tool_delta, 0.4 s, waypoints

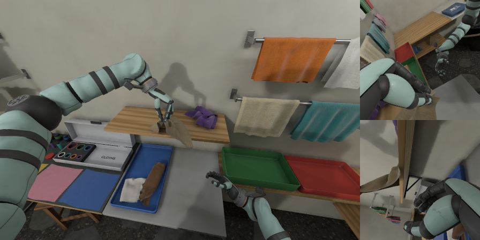R 125 495 279, -87 -50 -6, -25 32 91, 28, tips 13 19 104, 18 60 105, 4 59 105. L -60 284 396, -3 96 -29, -100 -1 5, 0, tips 12 -31 105, 18 -42 106, 3 -42 106. Base. Head 9 36. Camera 770, 0 59 81, 100 0 0

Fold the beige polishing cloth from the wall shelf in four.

R492505502501512526499t500500500i500500500m500501500 L516499498500503502500t504467483i498521489m501512493 B500500500 E500500
